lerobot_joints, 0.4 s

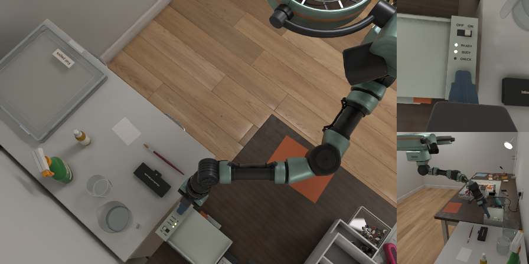R joints -13 80 89 63 -59 -67 -56, 684 -184 841, 47 -5 -88, -1 -100 5, 0. Torso joints 510. Camera 732 -59 2060, -22 -20 -96, -65 76 -1
{"j1.pos": -13.3, "j2.pos": 80.1, "j3.pos": 89.0, "j4.pos": 63.3, "j5.pos": -59.4, "j6.pos": -66.7, "j7.pos": -55.5, "grip.pos": 0, "t1.pos": 510.0}

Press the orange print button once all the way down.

{"j1.pos": -16.6, "j2.pos": 84.9, "j3.pos": 84.7, "j4.pos": 71.4, "j5.pos": -61.9, "j6.pos": -74.7, "j7.pos": -57.0, "grip.pos": 72, "t1.pos": 510.0}
